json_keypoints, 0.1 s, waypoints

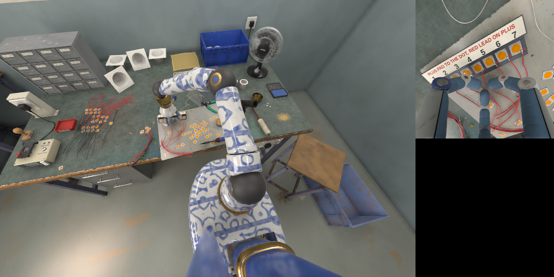R 553 241 780, 0 0 -100, -87 -49 0, 14, tips 0 -15 132, 13 7 133, -13 7 132. Base. Camera 4 137 1481, 48 -11 -87, -22 -98 0
{"arm": {"points": [553.3, 240.4, 900.5, 567.9, 248.9, 780.5, 538.5, 232.4, 780.5], "thumb": [0.0, -14.9, 132.4], "index": [12.9, 7.5, 132.9], "middle": [-12.8, 7.2, 132.4]}, "base": [0.0, 0.0, 0.000]}

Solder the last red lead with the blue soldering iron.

{"arm": {"points": [554.3, 240.5, 900.4, 568.4, 249.6, 780.4, 538.9, 233.4, 780.4], "thumb": [0.0, -14.9, 132.5], "index": [13.3, 7.6, 132.1], "middle": [-13.3, 7.2, 132.5]}, "base": [0.1, 0.1, 0.000]}
